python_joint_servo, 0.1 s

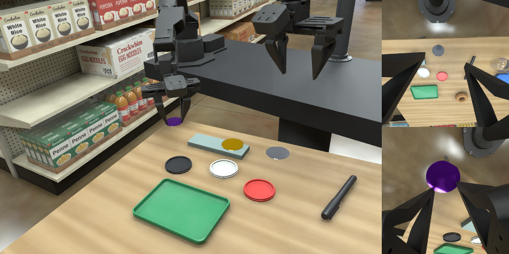R joints 39 30 96 1 50 -19, 417 -178 14, 6 6 -100, -84 54 -2, 38. L joints 51 20 77 0 86 47, 338 122 183, -3 4 -100, 7 100 4, 66. Camera 909 397 415, -60 -63 -49, -69 72 -8
right.servo_j([0.680, 0.517, 1.673, 0.014, 0.870, -0.324])
right.gripper.move(0.038)
left.servo_j([0.898, 0.350, 1.338, -0.002, 1.509, 0.827])
left.gripper.move(0.066)

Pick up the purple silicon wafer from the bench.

right.servo_j([0.680, 0.514, 1.680, 0.015, 0.867, -0.326])
